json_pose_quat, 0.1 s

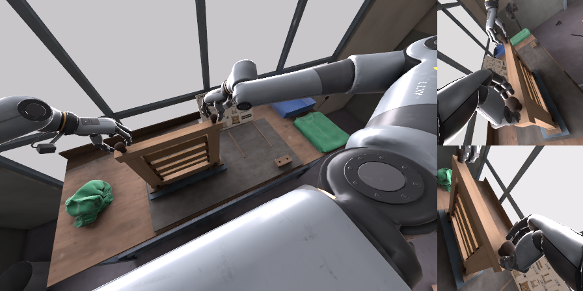R 537 -193 442, 0 -1 -100, 83 56 0, 38, tips 17 19 124, 26 74 125, 6 74 125, -13 41 66. L 535 175 444, 0 1 -100, -24 97 1, 38, tips 16 -19 123, 26 -74 125, 6 -74 125, -13 -40 67. Base. Head -24 55. Camera 116 -29 871, 52 -23 -82, -41 -91 0
{"right": {"position": [0.537, -0.193, 0.442], "rotation": [0.003, 0.467, 0.884, -0.003], "gripper": 0.038, "thumb": [0.017, 0.019, 0.124], "index": [0.026, 0.074, 0.125], "middle": [0.006, 0.074, 0.125], "ring": [-0.013, 0.041, 0.066]}, "left": {"position": [0.535, 0.175, 0.444], "rotation": [0.001, -0.121, 0.993, 0.006], "gripper": 0.038, "thumb": [0.016, -0.019, 0.123], "index": [0.026, -0.074, 0.125], "middle": [0.006, -0.074, 0.125], "ring": [-0.013, -0.040, 0.067]}, "base": [0.000, 0.000, 0.000], "head": [-0.418, 0.960]}

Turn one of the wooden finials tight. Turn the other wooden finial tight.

{"right": {"position": [0.538, -0.193, 0.443], "rotation": [0.003, 0.326, 0.945, -0.003], "thumb": [0.016, 0.019, 0.124], "index": [0.025, 0.074, 0.125], "ring": [-0.013, 0.040, 0.066]}, "left": {"position": [0.536, 0.174, 0.443], "rotation": [0.004, -0.271, 0.962, 0.004], "index": [0.025, -0.073, 0.125], "ring": [-0.013, -0.040, 0.066]}}
